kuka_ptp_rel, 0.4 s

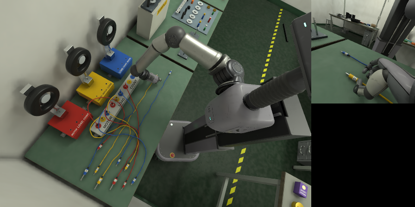R joints 102 33 17 82 -45 -77 -129, 336 -325 19, -23 -48 -85, -91 42 1, 10, tips 14 23 90, 14 56 92, 6 36 62, -9 34 56. Torso joints 814. Base. Camera 474 205 891, -15 -36 -92, -99 -2 17

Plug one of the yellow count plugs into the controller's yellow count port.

PTP_REL {A1 -2.77, A2 0.03, A3 -0.07, A4 -2.07, A5 -0.12, A6 1.31, A7 -1.10}
GRIP(10.0)
